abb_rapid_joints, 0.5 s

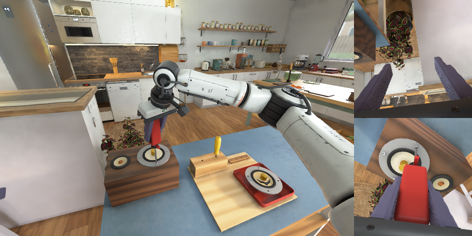R joints 99 41 -83 91 -96 85 -143, 585 -190 297, 37 9 -92, -24 97 0, 42. L joints 126 71 -119 128 -117 51 -126, 535 246 307, 74 -20 -64, 26 97 0, 80. Torso joints 399. Base. Camera 148 -46 599, 77 -45 -45, -50 -87 0
T_ROB_R: MoveAbsJ [99.4,40.9,-83.0,91.1,-95.9,85.1,-143.2], vmax, fine, tool0;
T_ROB_R: g_MoveTo 41.8;
T_ROB_L: MoveAbsJ [125.7,70.6,-119.4,127.8,-116.5,50.8,-126.4], vmax, fine, tool0;
T_ROB_L: g_MoveTo 79.9;
Set_torso [399.1];
Set_base [0.0,0.0,0.0];

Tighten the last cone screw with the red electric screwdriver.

T_ROB_R: MoveAbsJ [101.6,39.8,-81.8,88.3,-93.8,87.5,-146.4], vmax, fine, tool0;
T_ROB_R: g_MoveTo 31.6;
T_ROB_L: MoveAbsJ [125.7,70.7,-119.4,127.8,-116.5,50.8,-126.4], vmax, fine, tool0;
Set_base [0.1,0.0,0.0];
